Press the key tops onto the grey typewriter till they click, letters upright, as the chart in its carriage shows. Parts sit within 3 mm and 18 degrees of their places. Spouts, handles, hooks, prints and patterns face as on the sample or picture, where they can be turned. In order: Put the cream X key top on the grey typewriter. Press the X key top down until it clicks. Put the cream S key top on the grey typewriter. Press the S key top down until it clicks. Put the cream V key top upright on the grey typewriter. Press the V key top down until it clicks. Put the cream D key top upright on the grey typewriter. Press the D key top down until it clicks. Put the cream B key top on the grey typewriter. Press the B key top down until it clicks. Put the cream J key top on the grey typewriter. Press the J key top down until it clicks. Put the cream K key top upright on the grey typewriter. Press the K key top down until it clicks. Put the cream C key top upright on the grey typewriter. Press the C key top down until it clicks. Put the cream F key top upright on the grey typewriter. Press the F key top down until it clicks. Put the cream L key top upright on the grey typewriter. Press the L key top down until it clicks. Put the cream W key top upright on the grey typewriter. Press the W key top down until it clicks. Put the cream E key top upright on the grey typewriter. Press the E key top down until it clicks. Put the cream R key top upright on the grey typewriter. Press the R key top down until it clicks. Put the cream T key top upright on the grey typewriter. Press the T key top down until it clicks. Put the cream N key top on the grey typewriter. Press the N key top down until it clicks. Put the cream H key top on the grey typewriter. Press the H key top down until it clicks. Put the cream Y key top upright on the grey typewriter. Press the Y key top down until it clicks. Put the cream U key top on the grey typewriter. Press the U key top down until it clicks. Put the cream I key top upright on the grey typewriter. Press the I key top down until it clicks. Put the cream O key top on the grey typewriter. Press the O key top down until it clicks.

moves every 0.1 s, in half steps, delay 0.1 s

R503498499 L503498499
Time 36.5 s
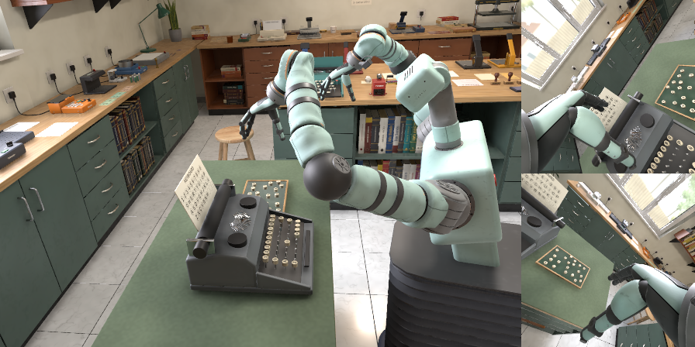C527 R554598570500600500406500535081t513490603i518589604m503590605e619584615 L495596494500600500594500465081t513510603i518411604m503410605e527590421

Rm500499500
Ri498500500m500484499
Ri496500500m500463488
Ri496500500m501453468
Ri497500500m502465463
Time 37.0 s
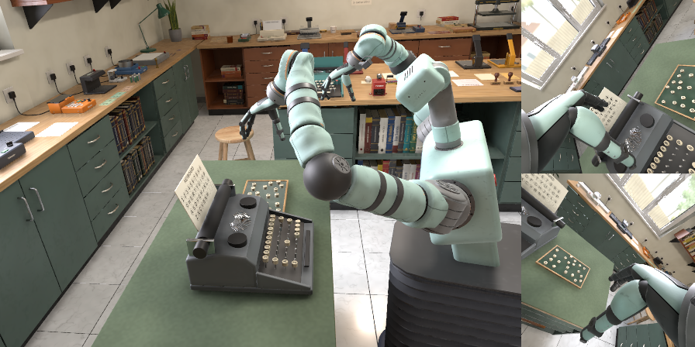C527 R554598570500600500406500535073t513490603i515589604m503561599e619584615 L495596494500600500594500465081t513510603i518411604m503410605e527590421

hold
hold
Rm500499494
Rm500500496
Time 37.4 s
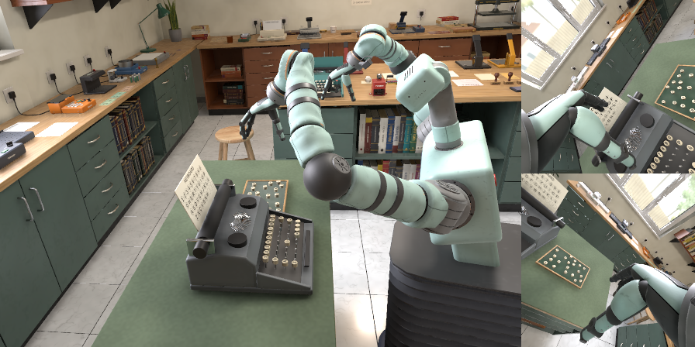C527 R554598570500600500406500535060t513489603i513589604m505536566e619584615 L495596494500600500594500465081t513510603i518411604m503410605e527590421

Rt500506501i500495501 L505496494500496500500
Rt500511501i500489501 L509496487500492500500
Rt500512501i500488501m500500499 L515494476500484500500
Rt500512500i500487500 L519494467500476500500
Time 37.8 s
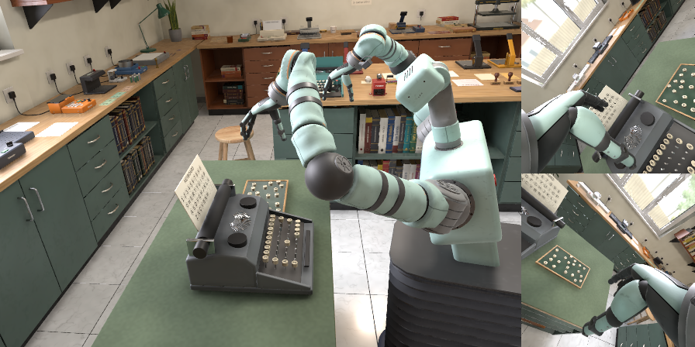C527 R554598570500600500406500535048t513497605i513580605m505536563e619584615 L496596492500600500595500469081t513510603i518411604m503410605e528589420

Rt500512500i500487500 L524494458500470500500
Rt500512500i500488500 L527494453500466500500
Rt500512500i500488500 L527494453500466500500
Rt500510500i500489500 L526494455498468499500
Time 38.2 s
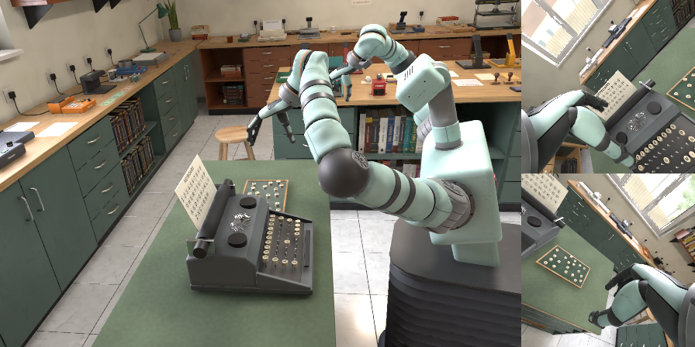C527 R554598570500600500406500535027t513512605i513565605m505536562e619584615 L501595483500600501600500492081t513510603i518411604m503410605e533584414

Rt500508500i500495500 L523494460498472499500
Rt500499500 L519494469500476500500
Rt501510498i501488497m500500499 L514494478500482500500
Rt500502500i500498500m500501500 L510496485498490499500
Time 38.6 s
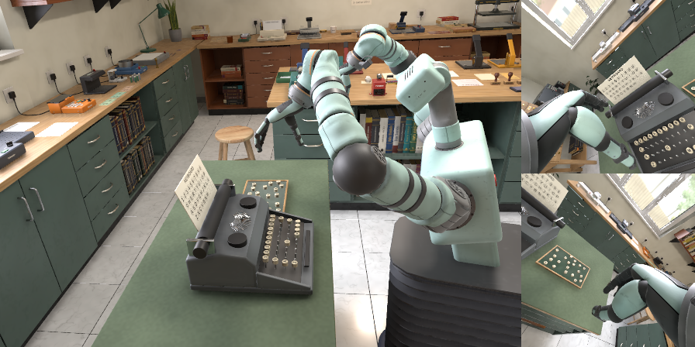C527 R554598570500600500406500535014t513520604i513555605m505536562e619584615 L506595474500600501599500514081t513510603i518411604m503410605e540580409

Rt500508499i500494499m500501500 L507496490498494499500
Rt501518494i502485494m500500498
Rt499499500i499503500m500500501
Ri499508502
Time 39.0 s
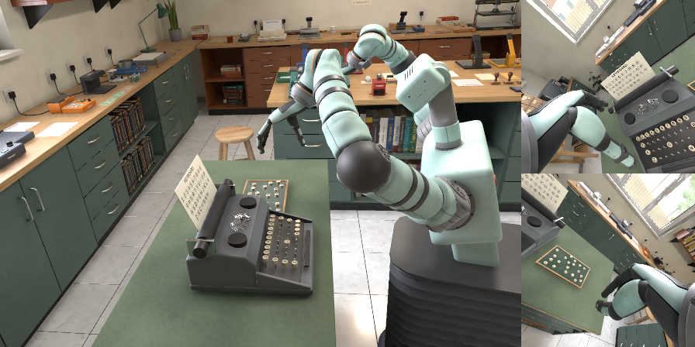C527 R554598570500600500406500535000t513532602i514545602m505537561e619584615 L506595473500600500599500516081t513510603i518411604m503410605e541579409

Rt499490503
hold
R503496499
R504494497 L504496500
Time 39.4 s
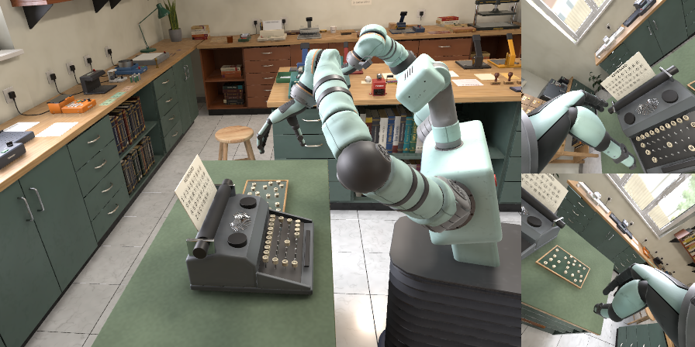C527 R554598570500600500406500535011t512523605i513555605m505537563e619584615 L506595473500600500599500516081t513510603i518411604m503410605e541579409

R504494497 L505494498
hold
hold
hold
R503494499 L503494499
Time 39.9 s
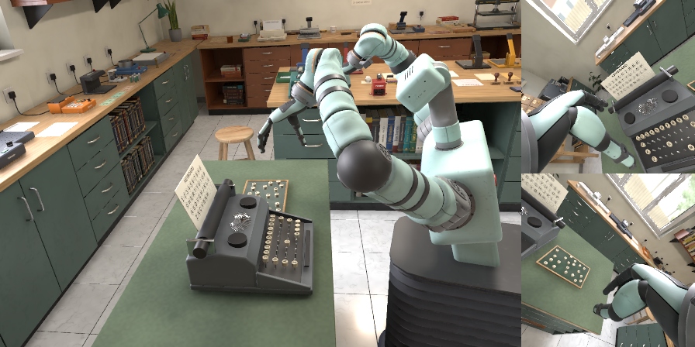C527 R554598570500600500406500535011t512522605i513555605m505537563e619584615 L507594473500600500599500516081t513510603i518411604m503410605e541579409

R505484498e503488499 L505484498e504486500
R505472498e506476497 L505472498501500503500e514468499
R508464497501500503500e511464497 L508462497e518456496
R508458497e512456495 L508458497e517450498
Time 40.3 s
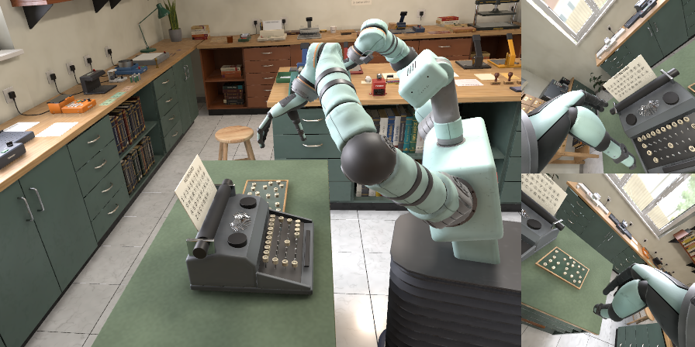C527 R555593569499600500406499535011t512522605i513555605m505537563e621579614 L507589473499600500599501516081t513510603i518411604m503410605e544572408

R505450498e511450492 L505450498e518444500
R501446498e507450490 L503446499e518444505
R500452500e506454492 L500452500e514450503
R500456500e508456493 L500456500e512452502
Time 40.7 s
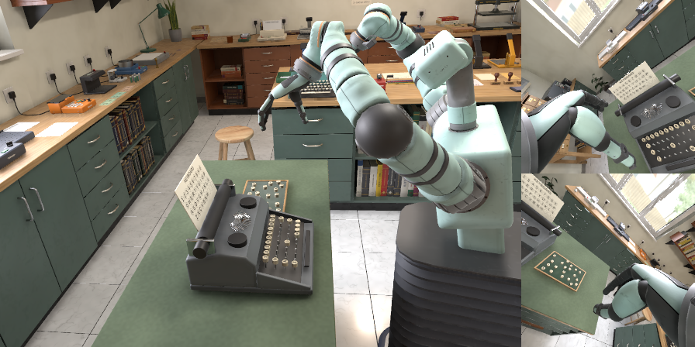C527 R556582569499600500406499535011t512522605i513555605m505537563e624568612 L508578473499600500599501516081t513510603i518411604m503410605e549560408

R500460500e510456494 L500460500e511456501
R503460499e508458493 L503460499e509456500
R503458499e507458495 L504456497e511456501
R503458499e505458494 L503458499e508456502
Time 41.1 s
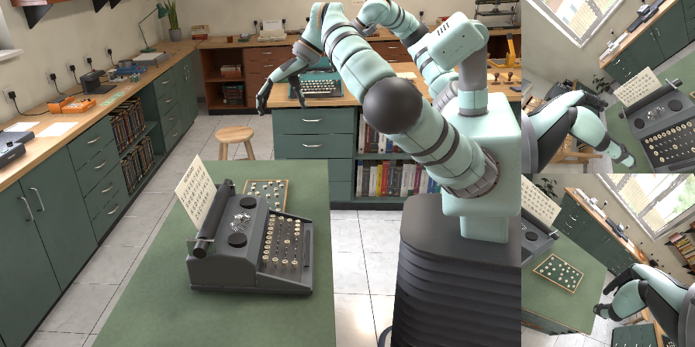C527 R555573569499600500406499535011t512522605i513555605m505537563e626558611 L508569473499600500599501516081t513510603i518411604m503410605e552549408

R503458499e505456494 L502460501e508456502
R500456500e506454492 L500458500e510454503
R500460500e505458494 L501458498e508456502
R501460498e505458494 L503458499e508458502
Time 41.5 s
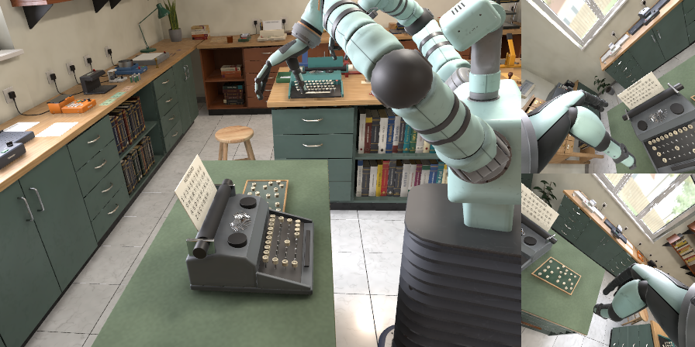C527 R555564569499600500406499535011t512522605i513555605m505537563e628548609 L508560473499600500599501516081t513510603i518411604m503410605e554539409

R501460498e505458494 L503460499e507458504
R503458499e505460496 L500460500e505460503
R502458501e505460496 L500460500e505458503
R500460500e503458495 L501460498e505458503
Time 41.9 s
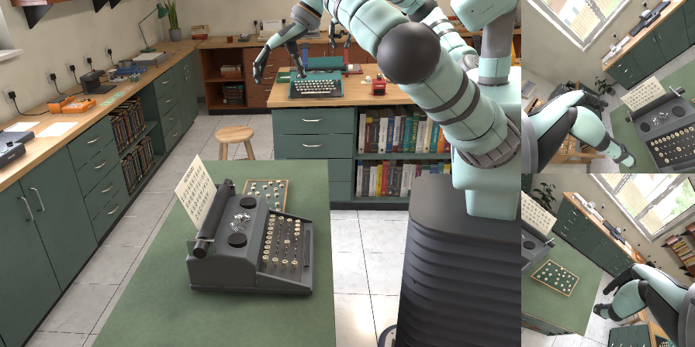C527 R555555569499600500406499535011t512522605i513555605m505537563e629539608 L507551473499600500599501516081t513510603i518411604m503410605e556530409

R501460498e503458495 L501458498e505458503
R501458498500500500500e503458495 L502458501e504456505
R500458500e503458495 L502460501e504456505
R502460501e502458496 L501460498e505458503
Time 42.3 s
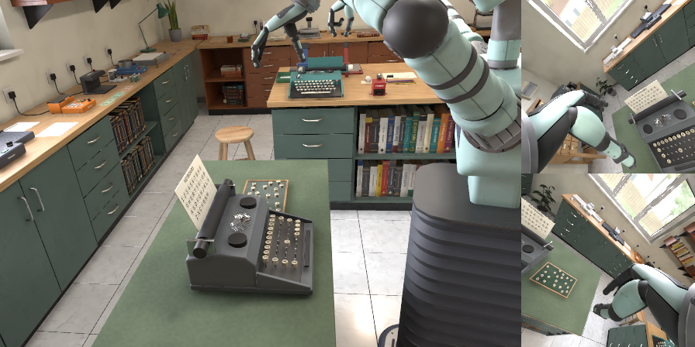C527 R555547569499600500406499535011t512522605i513555605m505537563e630531607 L507544473499600500599501516081t513510603i518411604m503410605e557522409

R502462501e502460496 L501460498500500500500e504458502
R500466500500500500500e503460499 L500466500e502460501
R501476498e503466499 L500476500e500466500
R501484498e500480500 L502486501e502480501
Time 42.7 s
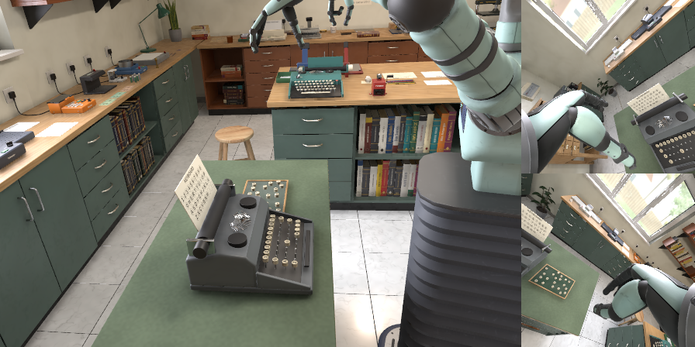C527 R555540570500600500406500535011t512522605i513555605m505537563e631522607 L507536473499600500599501516081t513510603i518411604m503410605e558513410

hold
L501496498
R503496499
hold
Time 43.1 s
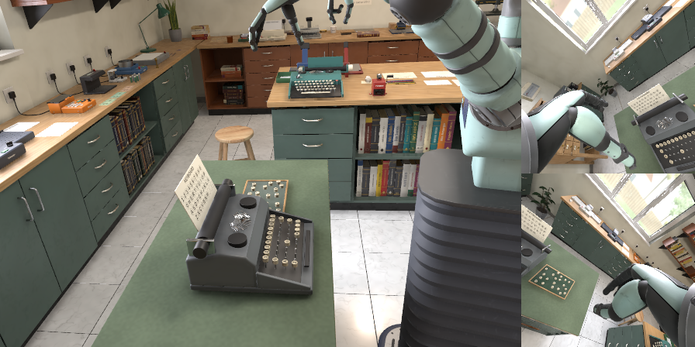C527 R554539570500600500406500535011t512522605i513555605m505537563e631520607 L506536473500600500599500516081t513510603i518411604m503410605e558510410

hold
hold
R502496496498498499500
R498500490493496501500
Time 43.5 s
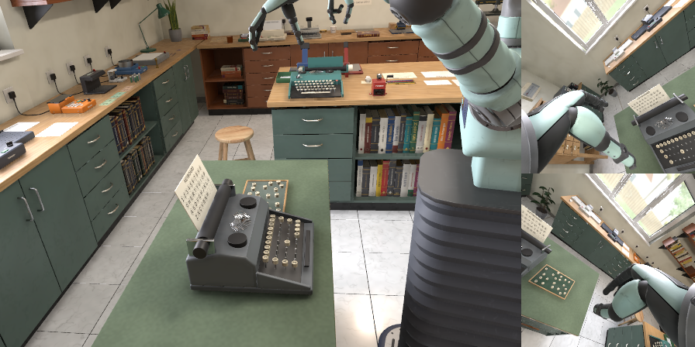C527 R554539569500600499406500535011t512522605i513555605m505537563e631520607 L507536473499600500599501516081t513510603i518411604m503410605e558510410

R497502480487494502500
R496504473483490502500e500506504
R494506463478486504500e502508505
R496504452468486506500e498514508
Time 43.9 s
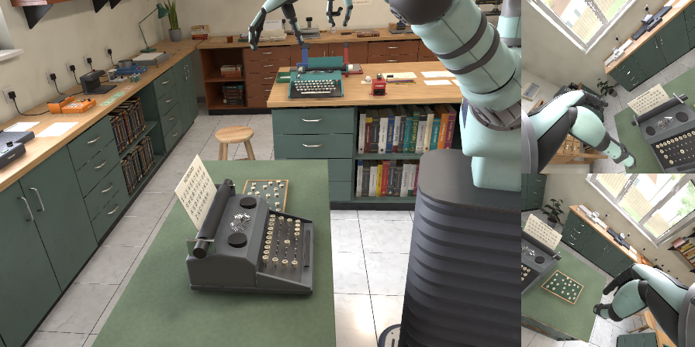C527 R553541563499599487404502527011t512522605i513555605m505537563e631522608 L506536473499600500599501516081t513510603i518411604m503410605e558510410

R496500444459484505500e496522512
R497494437452484506500e498524512
R500486432442486508500e499530515
R502472427431488507500e501530516
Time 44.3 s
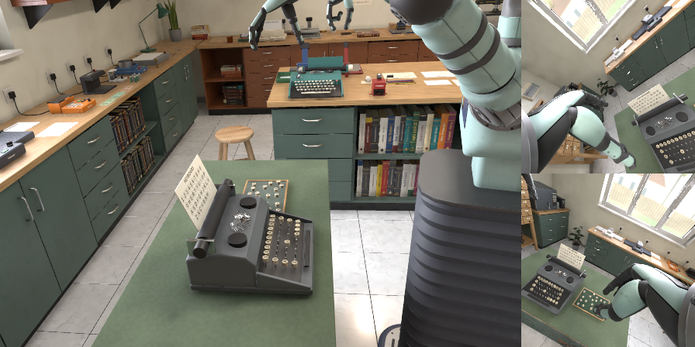C527 R552540549498588452401505515011t512522605i513555605m505537563e630527610 L506536473499600500599501516081t513510603i518411604m503410605e558510410

R504454428421490504500e501532516
R506436437412494504500e502536517
R505418453402498501500e507536517
R501400476395504494500e507538517
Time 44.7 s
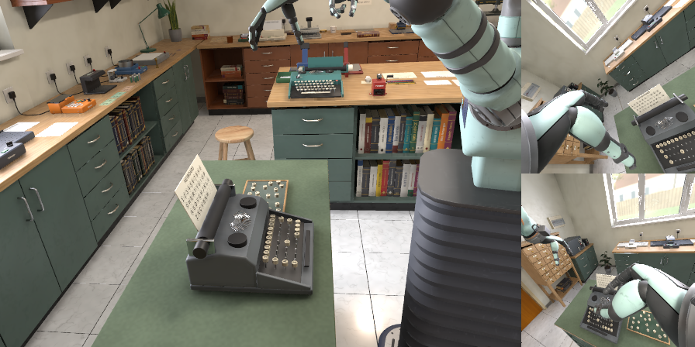C527 R552526534500542409401510505011t512522605i513555605m505537563e631533614 L506536473499600500599501516081t513510603i518411604m503410605e558510410

R496390507387510491500e507544517
R488390541384516489500e511544517
R481400574385520487500e515538515
R477416603388526486500
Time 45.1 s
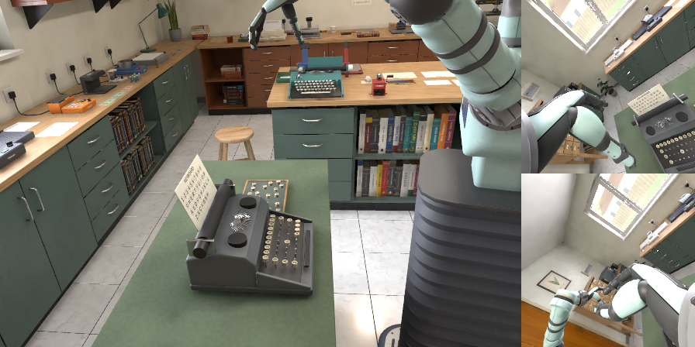C527 R549501541489460409402522502011t512522605i513555605m505537563e634541617 L506536473499600500599501516081t513510603i518411604m503410605e558510410

R474442631390534485500
R476472648392540482500
R479508661397544477500e519534510
R488544665401548473500e516536508
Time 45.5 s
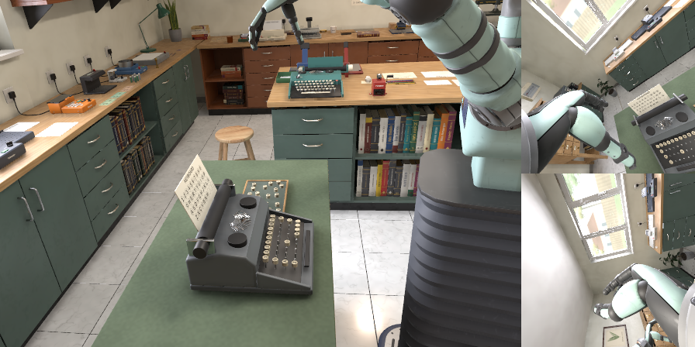C527 R542493575461413470408539505011t512522605i513555605m505537563e639548620 L507536473499600500599501516081t513510603i518411604m503410605e558510410

R501576661408552469500e519534508
R514604654409554466500e521528507
R509632650401546461500e512528504
R495654638383534461500e492536503
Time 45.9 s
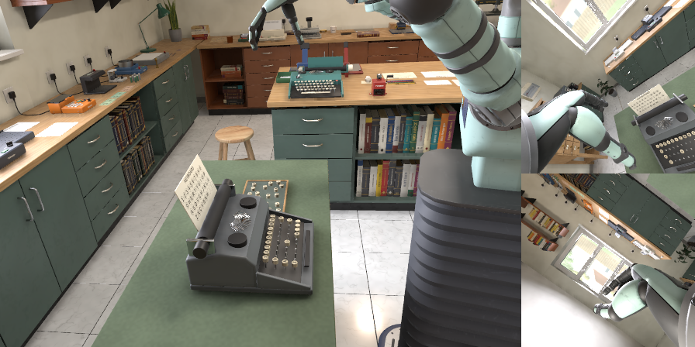C527 R542516613443433547423564499011t512522605i513555605m505537563e644555621 L507536473499600500599501516081t513510603i518411604m503410605e558511410

R490668610374528465500e483538502
R497670578374528470500e484534501
R512664547380528471500e487534500
R524646519388528473500e489534499 L504498497
